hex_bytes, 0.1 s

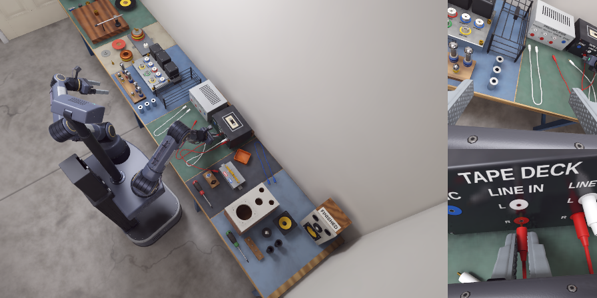R 19 1733 962, 62 68 40, 54 0 -84, 11. L -627 1391 1065, 71 61 35, 62 -31 -73, 110. Base. Camera 1779, 4 89 45, 100 -4 0

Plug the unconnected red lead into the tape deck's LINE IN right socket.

81A801822800800800FF3800800800800800800000800800800
